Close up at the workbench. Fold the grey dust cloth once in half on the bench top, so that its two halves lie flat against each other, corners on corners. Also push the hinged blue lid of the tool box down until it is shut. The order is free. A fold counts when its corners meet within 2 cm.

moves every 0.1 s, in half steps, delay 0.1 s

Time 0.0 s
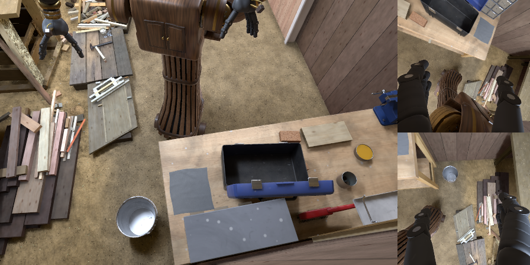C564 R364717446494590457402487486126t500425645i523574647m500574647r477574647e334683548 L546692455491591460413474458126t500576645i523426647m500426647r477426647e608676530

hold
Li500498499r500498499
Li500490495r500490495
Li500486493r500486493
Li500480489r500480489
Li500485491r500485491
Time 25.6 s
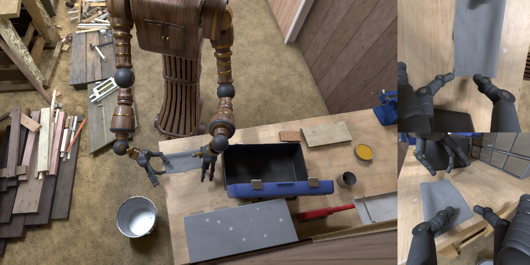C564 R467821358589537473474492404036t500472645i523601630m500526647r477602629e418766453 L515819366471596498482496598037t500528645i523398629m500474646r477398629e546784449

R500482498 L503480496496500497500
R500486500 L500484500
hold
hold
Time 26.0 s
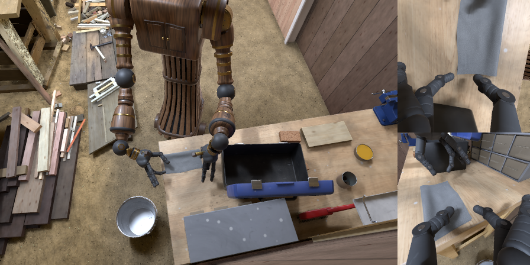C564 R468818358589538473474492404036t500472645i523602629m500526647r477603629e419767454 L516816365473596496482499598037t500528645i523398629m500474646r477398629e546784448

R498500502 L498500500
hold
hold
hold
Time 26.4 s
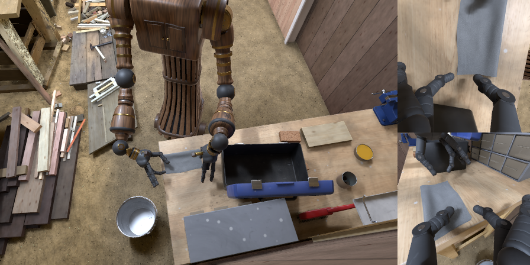C564 R468818358589538473474492404036t500472645i523603629m500526647r477603629e419768454 L516816365473596497482498598037t500528645i523398629m500474646r477398629e545784448

R500498500
hold
L502498502
hold
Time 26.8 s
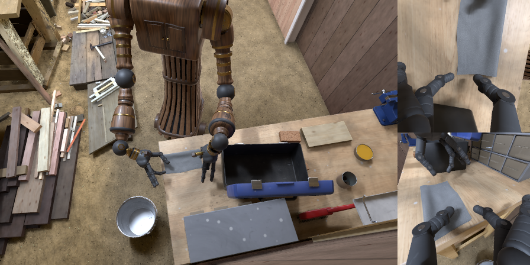C564 R468818357589537473474492404036t500472645i523603629m500526647r477603629e419767454 L516816365473596497482498598037t500528645i523398629m500474646r477398629e545784448

R502498502 L502498502
R498500500 L498500500
L496500497
R490492500492498498500t500492500m500508500 L497484493496498499500t500508500m500492500
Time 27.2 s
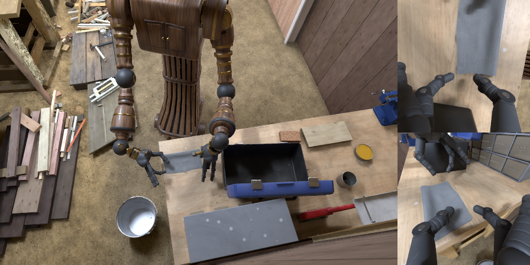C564 R468818358589537473474492404036t500472645i523603629m500526647r477603629e419768454 L516816365473596496482498598037t500528645i523398629m500474646r477398629e546784448

R477480503480492500500t500483500m500516500 L500458488488492498500t500517500m500483500
R464470507471486502500t500481500m500519500 L510430482482480496500t500519500m500482500
R455464509467482501500 L519408475478464496500m500487500
R451464510465482501500 L531398469476452497500
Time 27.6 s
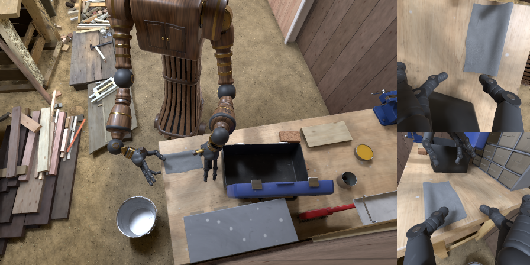C564 R462813358590534474481476405066t500458645i523603629m500542647r477603629e416769456 L517805361476596484471509595066t500542645i523398629m500458647r477398629e546783448

R446464514463484503500 L541400468477446502500m500497500
R441466521464484505500m500501500 L550406467479442504500
R440466527466486505500 L556410466480438506500
R439470530470490506500 L560412467482438509500
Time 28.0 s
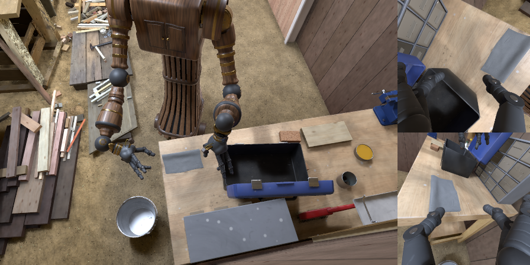C564 R451806361592530476493453412075t500453645i523603629m500546647r477603629e410772458 L525786354485592462439521576075t500547645i523398629m500454647r477398629e553780445

R438474534474494509500 L566414466484440509500
R441480539478496510500 L570418467483440511500
R445482538482498509500 L574420468482438511500
R453486533486500507500 L578424467482438511500
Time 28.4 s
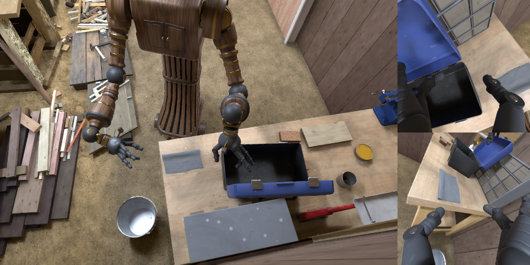C564 R435800370591532474501434425076t500453645i523603629m500546647r477603629e403779467 L542764345503584446408523531076t500547645i523398629m500454647r477398629e559772439

R457492530491502506500 L579428463484438511500
R471496523495502505500 L579434461485438513500
R488498510498500502500 L579436463483440513500
L581442463484440511500
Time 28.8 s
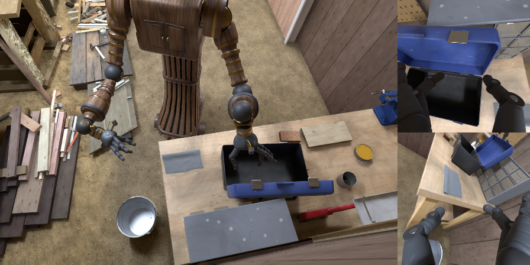C564 R428799375589534471504430429076t500453645i523603629m500546647r477603629e398783475 L558750338520579442402515488076t500547645i523398629m500454647r477398629e562763432

L581448463485440513500
L583456464485438513500
L580468459485438511500
L572484456490442508500
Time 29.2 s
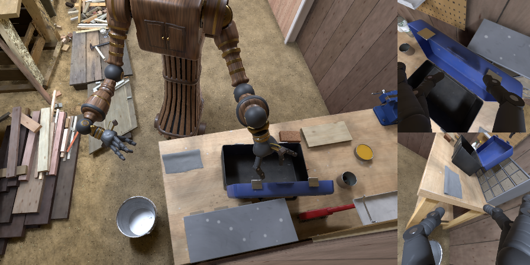C564 R428798376590534471504430429076t500453645i523603629m500546647r477603629e398784475 L580738329541575448422500438076t500547645i523398629m500454647r477398629e561752424

L567498454494446507500
L560508457495452505500
L556512465495458503500
L555514472493464503500
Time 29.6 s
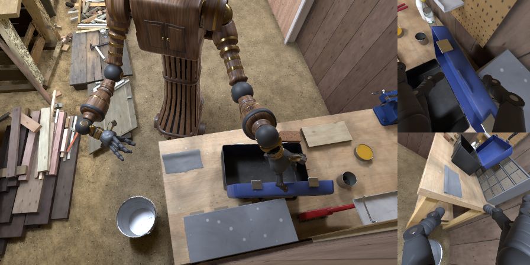C564 R427799375590534471504430429076t500453645i523603629m500546647r477603629e397784475 L595738319554576464452493413076t500547645i523398629m500454647r477398629e556737415

L547514479494470501500
L543514480492474500500
L534512482492480500500
L527510487492486500500
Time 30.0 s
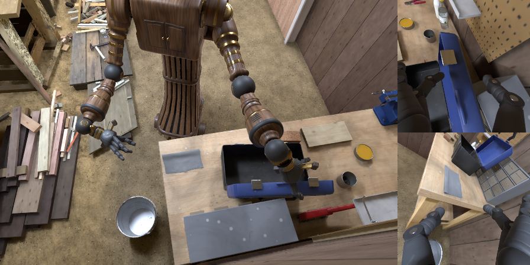C564 R427799376590534471504430429076t500453645i523603629m500546647r477603629e397784475 L605741314560575473474487404076t500547645i523398629m500454647r477398629e553722411

L516508493494492499500
hold
L501496504500500500500
L502498502
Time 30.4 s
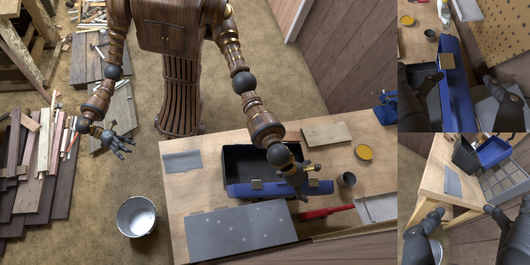C564 R427799376589534471504430429076t500453645i523603629m500546647r477603629e397784476 L608742313562574474478484404076t500547645i523398629m500454647r477398629e553714410

R500500498
L502502498
hold
hold
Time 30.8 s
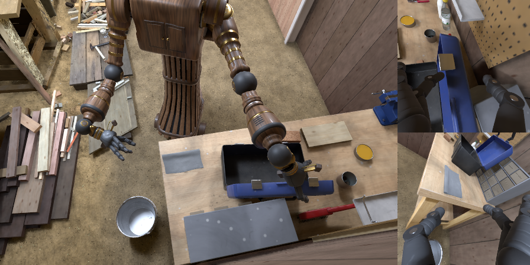C564 R427799375590534471504430429076t500453645i523603629m500546647r477603629e397783475 L608742313562574474478485404076t500547645i523398629m500454647r477398629e553714410

R498498502
R496498501
L496500499
hold
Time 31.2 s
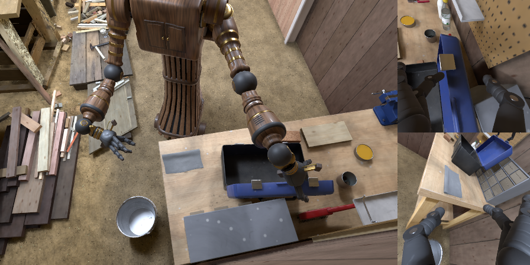C564 R427799376590534471504430429076t500453645i523603629m500546647r477603629e397783475 L608742313562574474478485404076t500547645i523398629m500454647r477398629e553714410

R500500502
L502508502
R502498502 L500532508
L500552512498500500500
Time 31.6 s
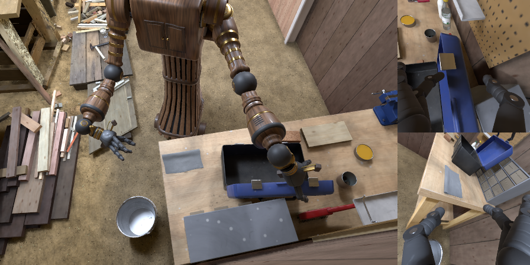C564 R427799376590534471504430429076t500453645i523603629m500546647r477603629e397783475 L609744313562574474479485404076t500547645i523398629m500454647r477398629e553714411

R498500500 L496558518498498500500
L492552527496498497500
L493528544497498495500
L496500558497498495500
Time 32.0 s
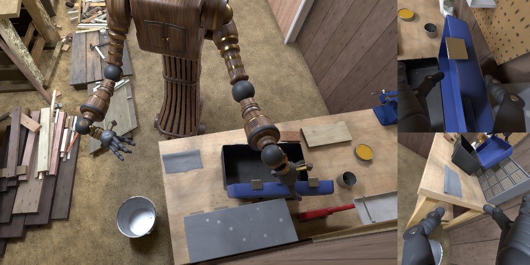C564 R427799375590534471504430429076t500453645i523603629m500546647r477603629e397783475 L607755318563573473479483404078t500550645i523398629m500454647r477398629e556734414

L499490567497498495500
L499492575498498491500t500495500
R502500498 L501498584498500489500t500494500
L500504590500502488500t500493500
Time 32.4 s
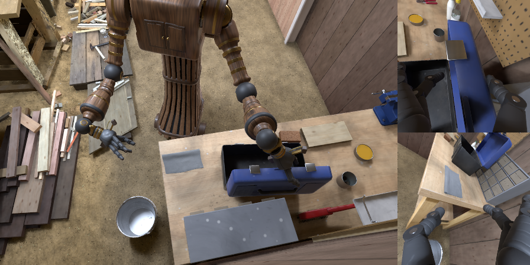C564 R427799376590534471504430429076t500453645i523603629m500546647r477603629e397783475 L606752333567568471480479404079t500551645i523398629m500454647r477398629e563750424

L502504598503504484500
L503510607506506483500
R499496504 L503520607509510484500
L504530603514514482500t500501500
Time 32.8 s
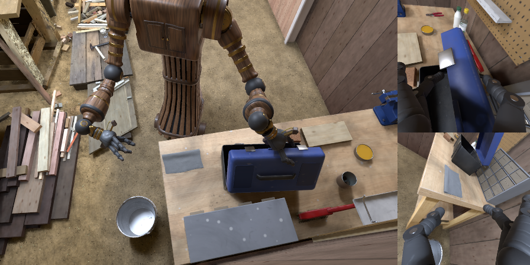C564 R427799376590534471504430429076t500453645i523603629m500546647r477603629e397783475 L606754355573560468472484405074t500546645i523398629m500454647r477398629e578763442

R500498500 L506542591520518480500t500502500
R502502498 L509548579524518480500
L509548567526518483500
L507546556526518483500
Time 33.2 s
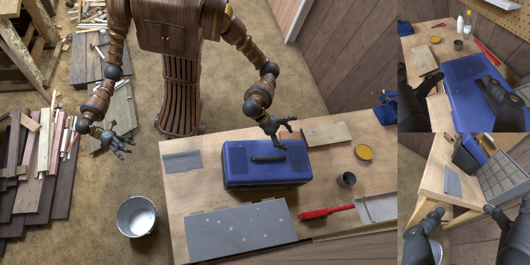C564 R427799376590534471504430429076t500453645i523603629m500546647r477603629e397783475 L607764374577554466458503409075t500547645i523398629m500454647r477398629e598760464

L503546546526518483500
L503544535526518485500
L502536523521514488500
L502526513516510491500
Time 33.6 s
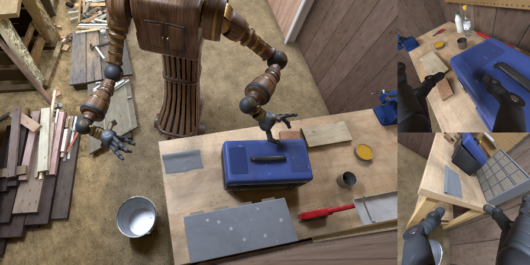C564 R427799376590534471504430429076t500453645i523603629m500546647r477603629e397783475 L608774383579550465448526419075t500547645i523398629m500454647r477398629e607753475

L501512506
L500502502
hold
hold
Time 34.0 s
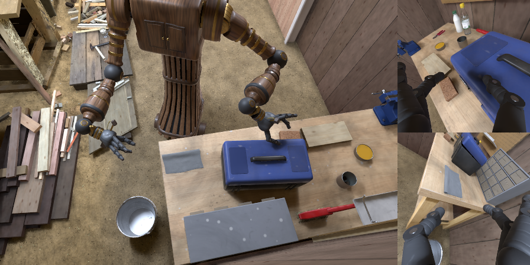C564 R427799376590534471504430429076t500453645i523603629m500546647r477603629e397783475 L608776385580550465446531422075t500547645i523398629m500454647r477398629e607754477

R500498500 L500500500
L500504502
L502508502
L502510502
R500498502 L501512504
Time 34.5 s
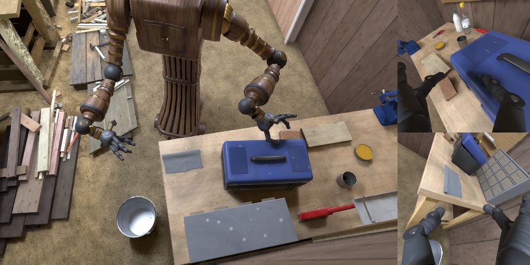C564 R427799375590534471504430429076t500453645i523603629m500546647r477603629e397783475 L608777384579550465446531422075t500547645i523398629m500454647r477398629e607754478

L503516505t500501500
R500500500 L502518502
L502520502
L502520500
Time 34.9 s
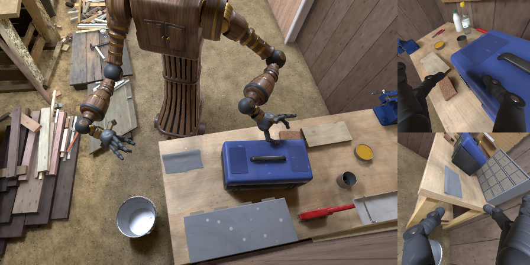C564 R427798376590534471504429429076t500453645i523603629m500546647r477603629e397783475 L608779385579549464446530421075t500547645i523398629m500454647r477398629e606756479

L504522503t500503501
R502500498 L504524503
L505528503t500506501
L507534506t500507501
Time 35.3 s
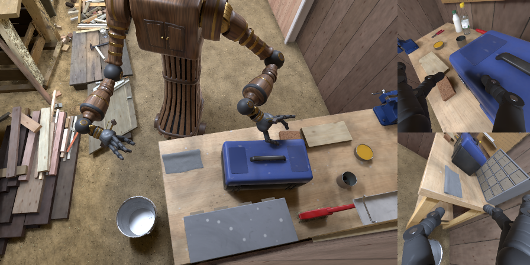C564 R427799376590534471504429429076t500453645i523603629m500546647r477603629e397783475 L608779385580548463446528420072t500543645i523398629m500454647r477398629e605758479

L505504497502500500500t500509501
Lt500511500
R503500496 L505504495t500510500
L502504500t500506500
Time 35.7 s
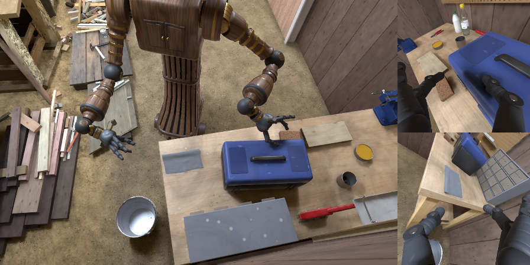C564 R427799376590534471504430429076t500453645i523603629m500546647r477603629e397784475 L608779384579548462446526420075t500546645i523398629m500454647r477398629e606757479

Lt500506500
hold
L502500500t500505499
R502500498 L502480500
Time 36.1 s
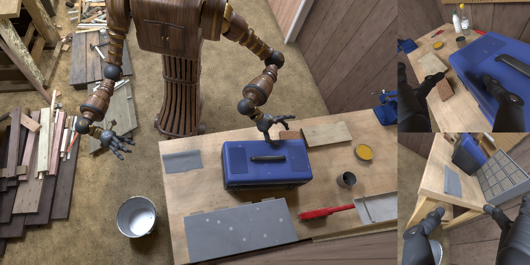C564 R427799376590534471504430429076t500453645i523603629m500546647r477603629e397783475 L608779384579548463446527420075t500547645i523398629m500454647r477398629e606757479

L502462502
R500500500 L500468500t500499500
R500500502 L502488500t500497500
hold
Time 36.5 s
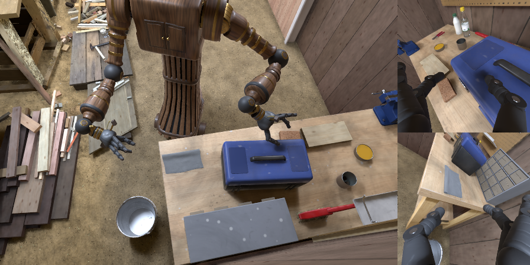C564 R427799376590534471504430429076t500453645i523603629m500546647r477603629e397783475 L608774384579548463446528420080t500551645i523398629m500454647r477398629e608752477

L502500502
hold
R500500500 L497496504498500498500t500499500
R498500502 L490484508496500489500
